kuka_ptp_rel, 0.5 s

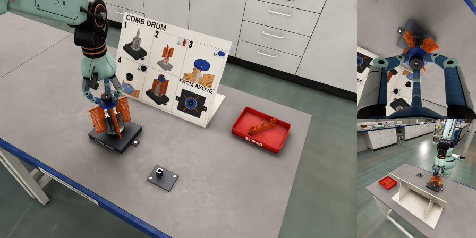R joints -19 28 90 -3 55 -81, 499 176 178, 0 0 -100, -21 98 0, 38, tips 0 -27 147, 23 14 146, -24 14 147. Torso joints 284. Base. Camera 163 -342 704, 55 41 -73, 60 -80 1

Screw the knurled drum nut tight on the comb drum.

PTP_REL {A1 -0.01, A2 0.05, A3 0.06, A4 0.00, A5 -0.11, A6 2.08}
GRIP(25.0)
SET_thumb({thumb_x 0.0, thumb_y 7.4, thumb_z 0.1})
SET_index({index_x -4.9, index_y -3.8, index_z 0.6})
SET_middle({middle_x 6.0, middle_y -3.7, middle_z 0.1})
